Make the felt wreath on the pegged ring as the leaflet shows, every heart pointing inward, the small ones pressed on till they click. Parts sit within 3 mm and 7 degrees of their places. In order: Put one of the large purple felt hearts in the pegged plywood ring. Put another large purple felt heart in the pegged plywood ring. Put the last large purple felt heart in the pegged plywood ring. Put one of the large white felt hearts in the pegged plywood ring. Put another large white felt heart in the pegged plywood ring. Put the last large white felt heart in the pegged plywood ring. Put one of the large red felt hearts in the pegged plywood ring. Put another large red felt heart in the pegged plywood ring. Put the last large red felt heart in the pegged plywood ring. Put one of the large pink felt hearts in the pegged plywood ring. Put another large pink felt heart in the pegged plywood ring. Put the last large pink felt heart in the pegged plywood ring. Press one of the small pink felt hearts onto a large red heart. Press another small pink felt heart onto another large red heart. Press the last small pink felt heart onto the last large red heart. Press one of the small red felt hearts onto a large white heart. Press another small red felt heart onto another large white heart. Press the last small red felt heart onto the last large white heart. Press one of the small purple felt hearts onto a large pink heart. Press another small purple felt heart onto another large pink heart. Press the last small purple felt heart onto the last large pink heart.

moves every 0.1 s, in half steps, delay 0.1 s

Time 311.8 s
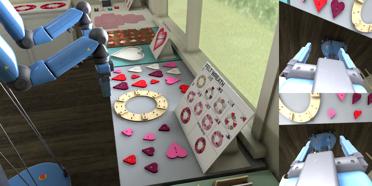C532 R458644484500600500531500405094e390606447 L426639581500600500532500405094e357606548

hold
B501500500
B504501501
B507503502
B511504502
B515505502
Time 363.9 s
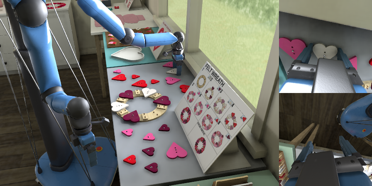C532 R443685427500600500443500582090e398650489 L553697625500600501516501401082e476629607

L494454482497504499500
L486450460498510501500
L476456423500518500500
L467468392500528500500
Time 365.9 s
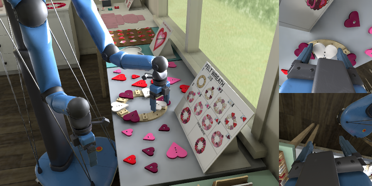C532 R443685427500600500443500582090e398650489 L517689508501600500424501434082e457634561

L494516478
L499508494
L500504500
hold
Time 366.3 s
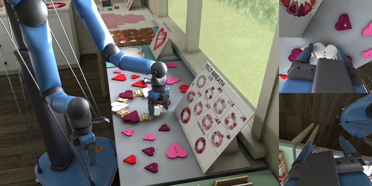C532 R443685427500600500443500582090e398650489 L517691505500600500423500436082e457633559

hold
L498510501
L497520502
L497518502
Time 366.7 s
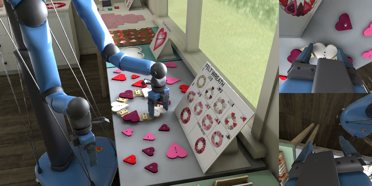C532 R443685427500600500443500582090e398650489 L516694505500600500423500436082e457634559

L500512500
L500508500
L500506500
L500504500
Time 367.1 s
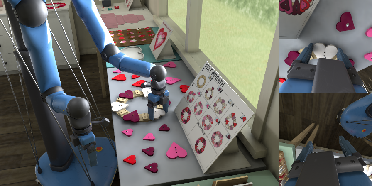C532 R443685427500600500443500582090e398650489 L516696505500600500423500436082e457634559

L500504500500500500508
hold
L500500500
hold
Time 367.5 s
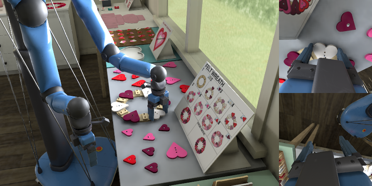C532 R443685427500600500443500582090e398649489 L516696505500600500423500436088e457634559

hold
hold
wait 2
L500478500
L500456500
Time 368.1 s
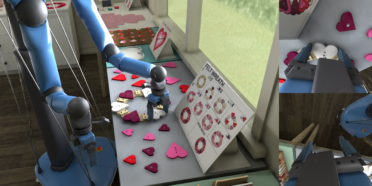C532 R443685427500600500443500582090e398650489 L516694505500600500423500436090e457634559

L498448501
L498454501
L500472500
hold
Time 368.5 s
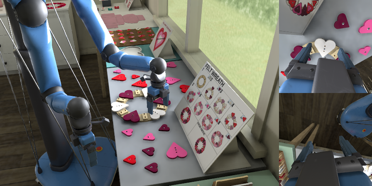C532 R443685427500600500443500582090e398650489 L516685505500600500423500436090e457634559

hold
hold
B500501501
B502509507
B506524516
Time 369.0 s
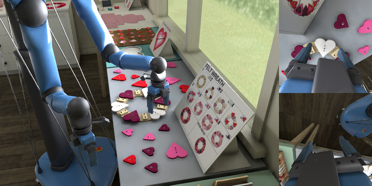C532 R444685428500600500443500582090e399650490 L516685506500600500423500436090e458633561

B509536524
B509538527
B507531522
B504517512
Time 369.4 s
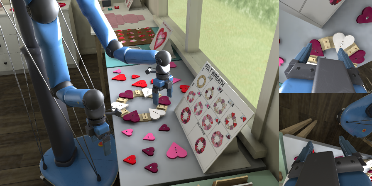C532 R459685447499600500437500578090e409650506 L526686530500600499428499431090e463633580

hold
hold
hold
hold
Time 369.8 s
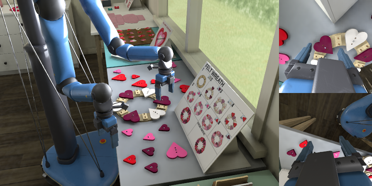C532 R460685448500600500436500577090e410650506 L526685532500600500429500430090e463633581

hold
hold
hold
hold
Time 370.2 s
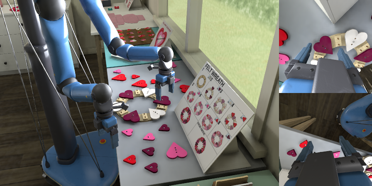C532 R461685450500600500436500577090e410650507 L527685534500600500429499430090e463633582

hold
L488500516500512500504
L474500538500526500500
L450500569500550500500
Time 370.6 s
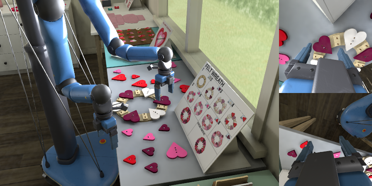C532 R460685449500600500436500577090e410650507 L524685535500600500424500435090e460636585

L427498593500570500500
L414500603500578500500
L415500605500580500500
L415500605500582500500
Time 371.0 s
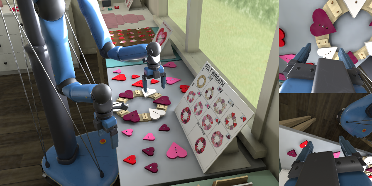C532 R460685449500600500436500577090e410650507 L508685556500600499402500482094e440647601

L416502606501582502500
L416502606503580501500
L416500606502580499500
L415500605502580499500
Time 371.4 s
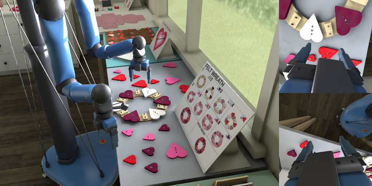C532 R460685449500600500436500577090e410650507 L489685579500600499410501543094e417649615

L417502604503580501500
L423510598501576502500
L429516590501570502500
L443520573502556499500
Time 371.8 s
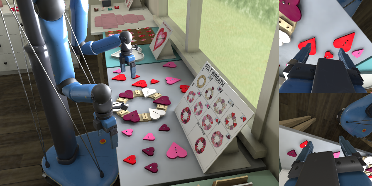C532 R460685449500600500436500577090e410650507 L471686602500600499450501586094e393645618

L458524552502540499500
L476522530503522501500
L491514512503508501500
L501506502
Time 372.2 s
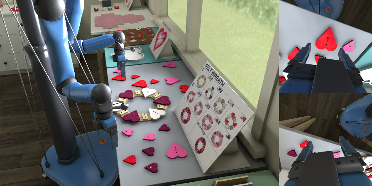C532 R460685449500600500436500577090e410650507 L464690611500600499473500596094e385642614

hold
hold
L500504500
L504520502
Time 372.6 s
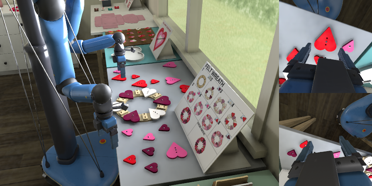C532 R460685449500600500436500577090e410650507 L464691611500600500474500596094e384642614

L506536503500498500500
L504534502
L502522499499500498488
L500510500
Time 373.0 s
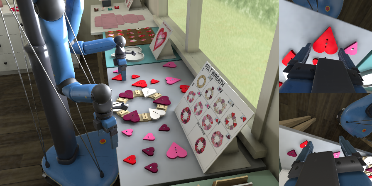C532 R460685449500600500436500577090e410650507 L465698612500600500473500596094e385642614

L498502501500500500500
hold
hold
hold
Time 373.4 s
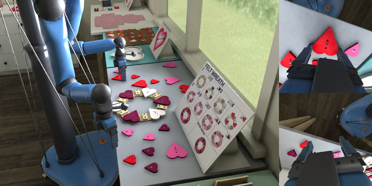C532 R460685449500600500436500577090e410649507 L465699612500600500473500596083e385642614

hold
hold
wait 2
L500484500
L501466497500498500500
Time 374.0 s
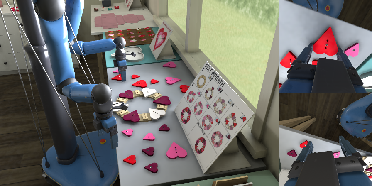C532 R460685449500600500436500577090e410650507 L464697612500600500473500596082e385642614

L501454486500486500500
L500452472500470500500
L499462454500452500500
L497472439500436500500
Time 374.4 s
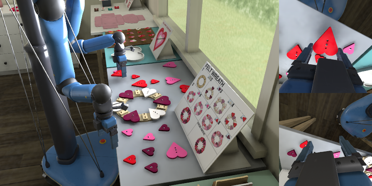C532 R460685449500600500436500577090e410650507 L465688607500600500457500590082e386642617

L498482432498428501500
L498492429498426501500
L498498429498426501500
L497500428498424501500
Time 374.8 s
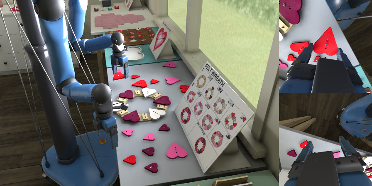C532 R460685449500600500436500577090e410650507 L464685590501600500413500548082e395644627

L498500425498420501500
L499500422498418501500
L498500420498418501500
L498500420498416501500
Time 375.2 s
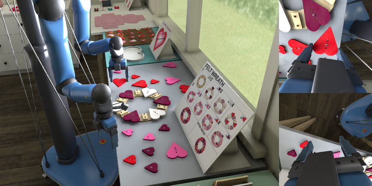C532 R460685449500600500436500577090e410650507 L464685573501600500401501488082e408647626

L498500418498412501500
L498500413499408503500
L496502410499404503500
L497504411500406500500
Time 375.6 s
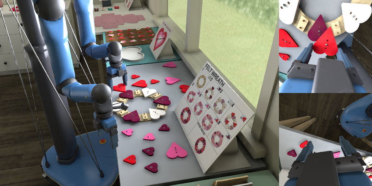C532 R460685449500600500436500577090e410650507 L463685554500600500432500426082e419649616

L499510431500428500500
L500518456498454501500
L501518481497478499500
L500512496
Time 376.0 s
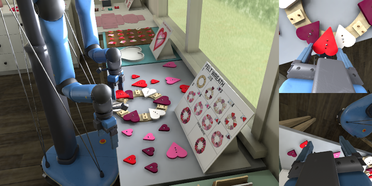C532 R460685449500600500436500577090e410650507 L463688543500600500465500406082e423649610

hold
hold
hold
L498510504
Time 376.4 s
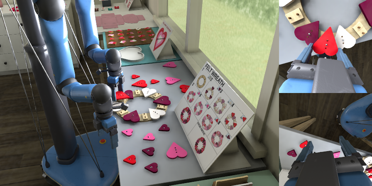C532 R460685449500600500436500577090e410650507 L463689543500600500465500406082e423649610

L494520506
L496518505
L499510503
L500508500
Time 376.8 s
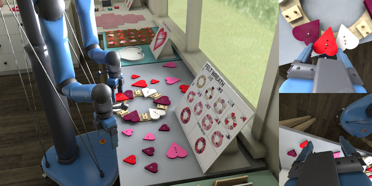C532 R460685449500600500436500577090e410650507 L462693544500600500465500406082e422650612

L500506500
L500506500501498502500
L500506500501498502508
L500502500500500500500
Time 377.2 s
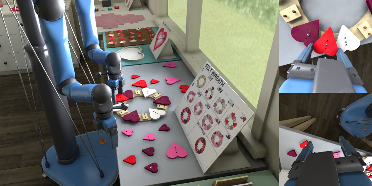C532 R460685449500600500436500577090e410650507 L462694544500600500466500406082e422650612

hold
hold
hold
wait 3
L500482500
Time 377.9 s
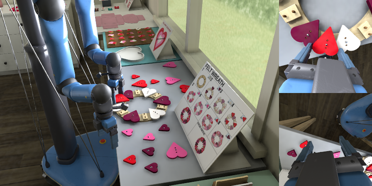C532 R460685449500600500436500577090e410650507 L462694544500600500466500406090e422650612

L501464502
L510458513500496500500
L522462526500490500504
L543476551500480500500
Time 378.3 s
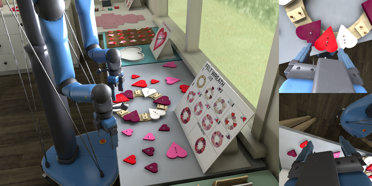C532 R460685449500600500436500577090e410650507 L463688545500600500467500406090e423649611

L562492575500472500500
L570500584500468500500
L571502586502468499500
L571502586502468499500
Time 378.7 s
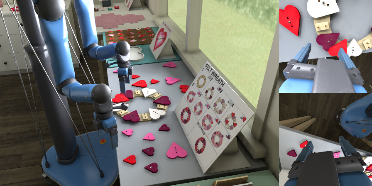C532 R460685449500600500436500577090e410650507 L477685562499600499489499401094e421650614

L572502585502468499500
L572510585502468499500
L568520581502470499500
L551524560502478499500
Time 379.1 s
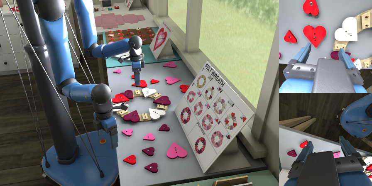C532 R460685449500600500436500577090e410650507 L491686579499600499511499401094e422650613

L531522538502486499500
L516516519
L505510504
L500504500
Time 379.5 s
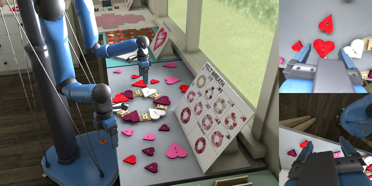C532 R460685449500600500436500577090e410650507 L499691588499600499522500403094e425649612

hold
hold
hold
L495510503
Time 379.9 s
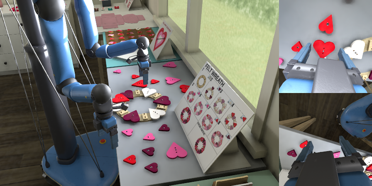C532 R460685449500600500436500577090e410650507 L499691588500600500522500402094e424649612

L492520507
L494524506
L498524504
L498522501
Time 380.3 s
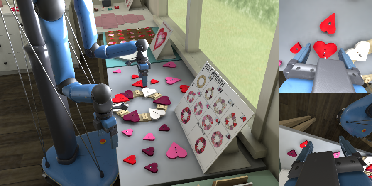C532 R460685449500600500436500577090e410650507 L498696589500600500522500402094e422650613

L500518500502500499488
L502510499
L500504500
hold
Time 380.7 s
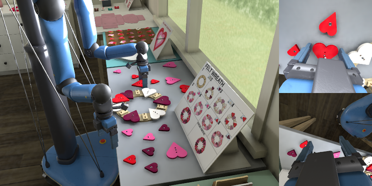C532 R460685449500600500436500577090e410649507 L498699589500600500522500402085e422649613

L498502501500500500500
hold
L500502500
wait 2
L500486500
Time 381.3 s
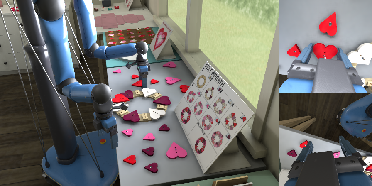C532 R460685449500600500436500577090e410649507 L498699589500600500522500402082e422650613

L500470500
L500458500
L501454497500498500500
L509456488500494500500
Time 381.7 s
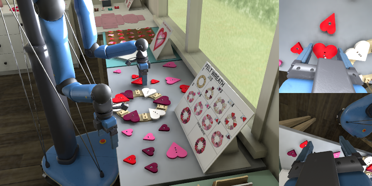C532 R460685449500600500436500577090e410650507 L498692589500600500522500403082e423650612

L519462473500490500500
L534478448500480500500
L551494424501472502500
L556500414499468503500
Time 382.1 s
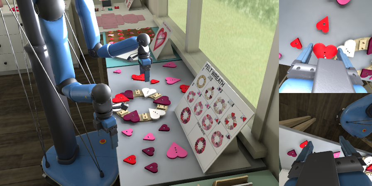C532 R460685449500600500436500577090e410650507 L503685581500600500534500406082e434648608

L556500414498466501500
L556500414499468498500
L554502418499470498500
L539512440499476498500
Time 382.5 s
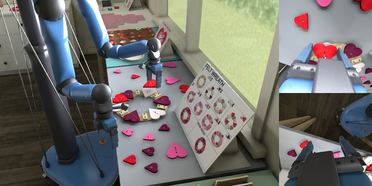C532 R460685449500600500436500577090e410650507 L516686561500600501556501417082e450644597

L523518464499486498500
L512516484497494499500
L504510495
hold
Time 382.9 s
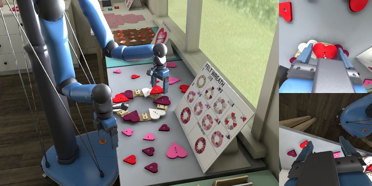C532 R460685449500600500436500577090e410650507 L521689554500600500564500423082e453642594

L498500501500500500500
hold
L500500500
hold
hold
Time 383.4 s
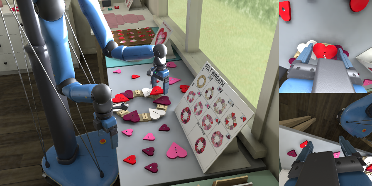C532 R460685449500600500436500577090e410650507 L521689554500600500564500423082e453642594

hold
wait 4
L500508500
L499518498
L499516498
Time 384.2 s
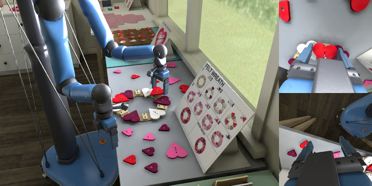C532 R460685449500600500436500577090e410650507 L521691554500600500564500423082e453642595

L499510498
L500508500
L500506500
L500506500
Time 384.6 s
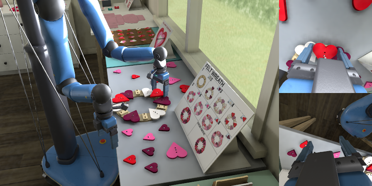C532 R460685449500600500436500577090e410650507 L521693554500600500564500423082e452642595

L500504500500500500508
L500502500
hold
hold
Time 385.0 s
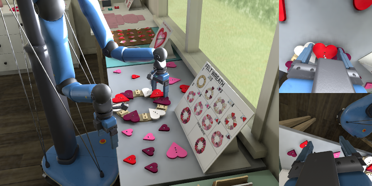C532 R460685449500600500436500577090e410650507 L521694554500600500564500423082e452642595

hold
hold
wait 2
L498482501
L501464502
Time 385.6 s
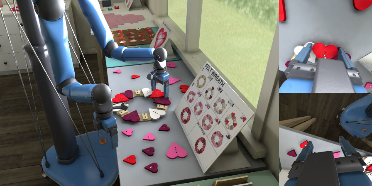C532 R460685449500600500436500577090e410650507 L521694554500600500564500423090e453642595

L515458505500506500500
L530462512500514500504
L555476523500524500500
L582492533500534500500
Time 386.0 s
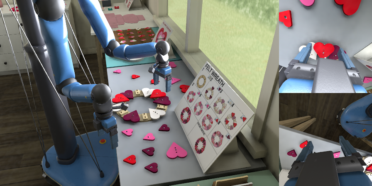C532 R460685449500600500436500577090e410649507 L526685556500600500558500418090e455641594

L591500537500540500500
L592502539500540500500
L592510539502540499500
L588516537501538497500
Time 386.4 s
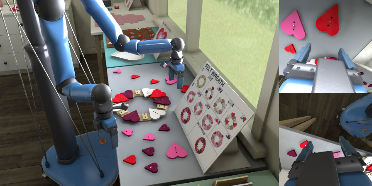C532 R460685449500600500436500577090e410650507 L549686565499600500527500404094e474630593

L564520527499528498500
L538522517499518498500
L517518506
L504510500
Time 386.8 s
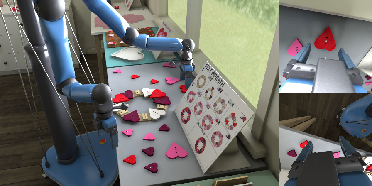C532 R460685449500600500436500577090e410650507 L559691570500600500512500401094e483623594

hold
hold
L500500500
hold
L500504500
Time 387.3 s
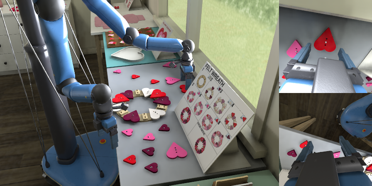C532 R460685449500600500436500577090e410650507 L559691570500600500512500401094e483623594

L498520501
L497536502
L497534502
L498522501500500500488
